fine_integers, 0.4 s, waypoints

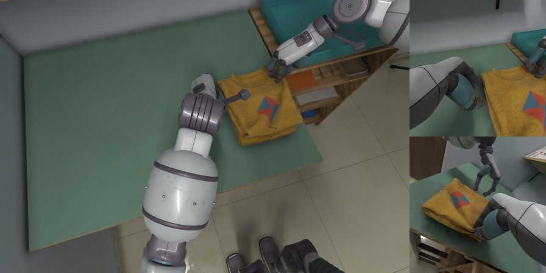R 617 -163 77, 0 9 -100, 7 99 9, 0, tips 15 48 154, 27 63 155, 6 66 156. L 598 57 75, 1 -43 -90, -100 -9 3, 38, tips 22 -29 153, 30 -87 155, 6 -87 155. Base. Camera 259 241 721, 35 -15 -93, -34 -94 2
61712,-16323,7720,-1031,-31292,-1376,0,1524,4776,15361,2733,6277,15474,619,6637,15603,59827,5667,7530,20675,-18743,4375,3798,2157,-2863,15348,2995,-8706,15458,577,-8696,15479,0,0,0

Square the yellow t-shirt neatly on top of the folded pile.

61883,-16972,7834,-1026,-31295,-1376,27,2425,7751,14198,2843,4427,14696,694,5364,14990,59823,5662,7528,20675,-18744,4373,3810,2161,-2819,15369,2998,-8699,15461,578,-8689,15483,10,-13,-1
